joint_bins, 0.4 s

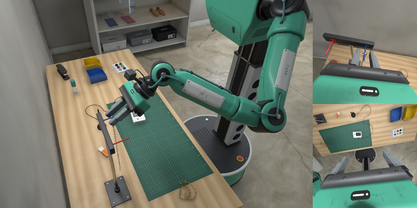R joints 105 27 -82 94 -75 104 -111, 571 -87 545, 0 0 -100, 0 -100 0, 110. L joints 43 36 -33 98 23 -68 34, 771 300 356, 82 0 -58, 1 -100 0, 28. Torso joints 787. Camera 857 805 873, -31 -67 -68, -91 42 1

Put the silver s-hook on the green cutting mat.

128 128 128 128 128 128 128 255 128 128 128 128 128 127 128 0 128
